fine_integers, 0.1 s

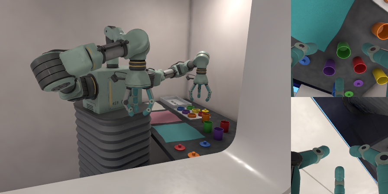R 381 -131 1170, 0 0 -100, 0 100 0, 39, tips 0 -28 146, 24 14 146, -24 14 146. L 245 485 1091, 0 0 -100, -59 81 0, 84, tips 0 50 147, 43 -25 147, -43 -25 147. Base. Camera 919 -583 1396, -72 65 -24, 67 74 1
38149,-13118,117042,-31,-31390,-2,3949,0,-2787,14640,2390,1395,14609,-2392,1394,14609,24483,48468,109110,9730,-29828,23,8363,0,4996,14665,4299,-2501,14668,-4301,-2501,14668,0,0,0

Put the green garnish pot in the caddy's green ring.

38208,-13080,117021,-30,-31382,20,3950,0,-2804,14643,2427,1404,14619,-2428,1403,14619,24765,48580,108750,9725,-29817,22,7698,0,4495,14665,3900,-2201,14668,-3901,-2201,14668,19,17,-7
